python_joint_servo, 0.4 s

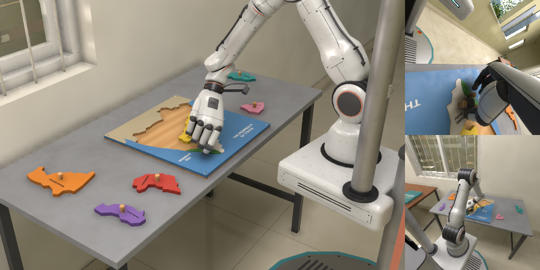R joints -4 32 112 -113 -75 30, 494 177 20, 20 26 -94, -73 68 4, 14, tips 24 41 154, 25 91 156, 9 62 105, -14 58 93, -30 56 84. Torso joints 471. Base. Camera -514 1162 870, 62 -61 -49, -70 -71 -1
arm.servo_j([-0.065, 0.566, 1.949, -1.979, -1.301, 0.526])
arm.gripper.move(0.014)
arm.move_thumb(0.024, 0.041, 0.154)
arm.move_index(0.025, 0.091, 0.156)
arm.move_middle(0.009, 0.062, 0.105)
arm.move_ring(-0.014, 0.058, 0.093)
arm.move_little(-0.030, 0.056, 0.084)
torso.move(0.471)
base.move(0.000, 0.000, 0.000)

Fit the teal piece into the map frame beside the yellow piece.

arm.servo_j([-0.062, 0.527, 1.948, -1.981, -1.337, 0.569])
arm.gripper.move(0.013)
arm.move_thumb(0.024, 0.042, 0.154)
arm.move_index(0.025, 0.091, 0.157)
arm.move_little(-0.030, 0.055, 0.084)
